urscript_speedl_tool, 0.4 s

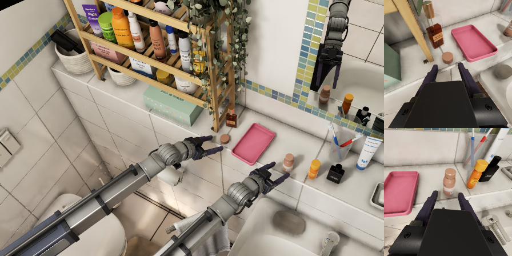R 182 1345 689, 63 51 59, 68 0 -73, 53. L -43 1362 823, 65 58 50, 61 0 -79, 52. Camera 1393, -8 83 55, 100 9 0

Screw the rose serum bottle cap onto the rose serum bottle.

speedl(in_tool([0.025, 0.004, 0.095, 0.00, -0.13, -0.01]), a=5) # right
rq_move(87) # right
speedl(in_tool([0.030, 0.001, 0.096, 0.01, -0.15, 0.01]), a=5) # left
rq_move(89) # left
